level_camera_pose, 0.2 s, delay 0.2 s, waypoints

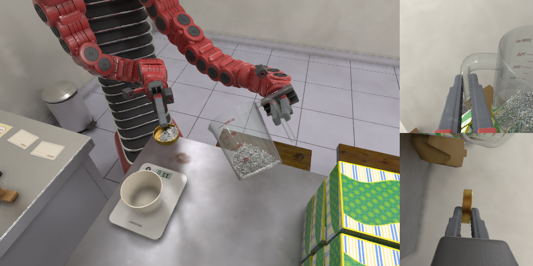R -103 424 408, 24 -4 -97, -1 -100 3, 13. L 154 352 354, -24 -38 -89, -82 57 -3, 9. Camera 695, -3 74 67, 100 4 0
R474606352524496403499400503013 L538588338476462411418557497009

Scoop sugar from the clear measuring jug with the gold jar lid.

R465625346489497401500400503000 L543589340478465409416554500000
